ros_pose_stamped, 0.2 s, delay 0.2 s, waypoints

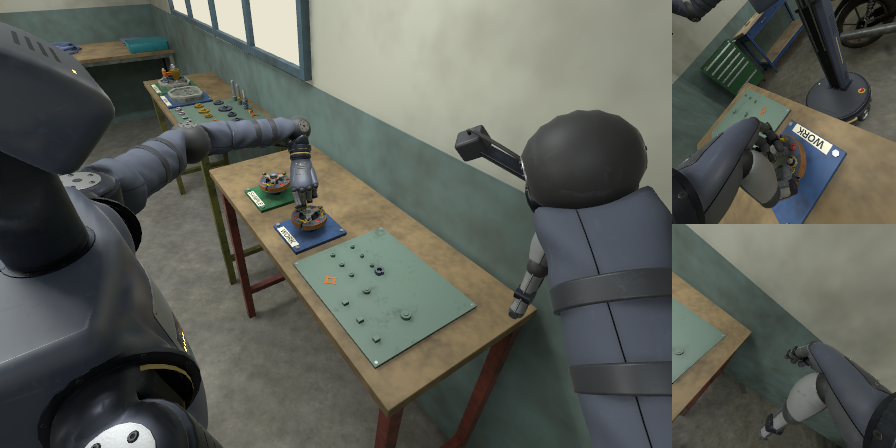R 506 -275 356, 0 0 -100, 100 0 0, 96, tips 15 -12 123, 21 106 124, 4 106 125, -13 107 122, -28 104 102. L 539 415 70, 0 0 -100, 43 90 0, 11, tips 18 -28 106, 17 -65 108, 6 -44 69, -10 -40 60, -22 -40 54. Base. Camera 131 -389 672, 45 67 -60, 83 -56 0
right_pose: {position: {x: 0.5057, y: -0.2748, z: 0.3560}, orientation: {x: -0.706, y: -0.708, z: 0.002, w: 0.001}}
right_gripper: {position: 0.0960}
right_thumb: {thumb_x: 0.0149, thumb_y: -0.0120, thumb_z: 0.1231}
right_index: {index_x: 0.0211, index_y: 0.1056, index_z: 0.1242}
right_middle: {middle_x: 0.0039, middle_y: 0.1063, middle_z: 0.1253}
right_ring: {ring_x: -0.0125, ring_y: 0.1067, ring_z: 0.1216}
right_little: {little_x: -0.0281, little_y: 0.1044, little_z: 0.1022}
left_pose: {position: {x: 0.5391, y: 0.4151, z: 0.0698}, orientation: {x: -0.221, y: -0.975, z: 0.000, w: 0.000}}
left_gripper: {position: 0.0114}
left_thumb: {thumb_x: 0.0175, thumb_y: -0.0282, thumb_z: 0.1063}
left_index: {index_x: 0.0174, index_y: -0.0649, index_z: 0.1079}
left_middle: {middle_x: 0.0064, middle_y: -0.0443, middle_z: 0.0685}
left_ring: {ring_x: -0.0098, ring_y: -0.0404, ring_z: 0.0603}
left_little: {little_x: -0.0219, little_y: -0.0403, little_z: 0.0544}
base: {forward: 0.0000, left: 0.0000, turn_left: 0.000}

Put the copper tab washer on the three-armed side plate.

right_pose: {position: {x: 0.5054, y: -0.2751, z: 0.3560}, orientation: {x: -0.705, y: -0.710, z: 0.002, w: 0.001}}
left_pose: {position: {x: 0.5281, y: 0.3546, z: 0.0925}, orientation: {x: -0.164, y: -0.986, z: -0.001, w: -0.001}}
left_gripper: {position: 0.0274}
left_thumb: {thumb_x: 0.0157, thumb_y: -0.0172, thumb_z: 0.1074}
left_index: {index_x: 0.0164, index_y: -0.0764, index_z: 0.1080}
left_middle: {middle_x: 0.0065, middle_y: -0.0440, middle_z: 0.0736}
left_ring: {ring_x: -0.0098, ring_y: -0.0405, ring_z: 0.0634}
left_little: {little_x: -0.0208, little_y: -0.0396, little_z: 0.0584}
